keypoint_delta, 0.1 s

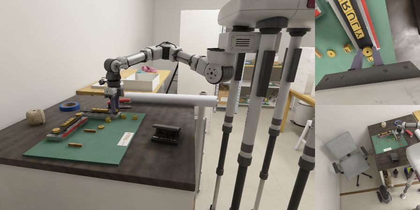R -217 345 917, -1 100 0, 30 0 95, 27. Base. Camera 404, 0 33 94, 100 -1 0

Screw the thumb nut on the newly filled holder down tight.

R500499500488500511512500489 B500500500
